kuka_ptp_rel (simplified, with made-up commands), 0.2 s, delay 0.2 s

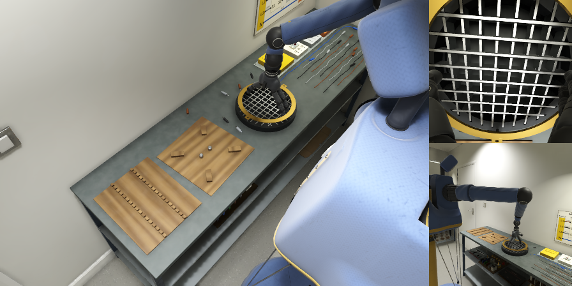R joints 96 67 -124 109 -62 -6 -49, 616 -511 48, 0 1 -100, -100 3 0, 152, tips 0 -108 166, 15 113 165, -15 113 166. Torso joints 798. Camera 45 555 1233, 40 -47 -79, -76 -65 0

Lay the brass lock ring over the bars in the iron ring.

PTP_REL {A1 -0.19, A2 -0.07, A3 0.00, A4 -0.13, A5 0.17, A6 -0.05, A7 -0.07}
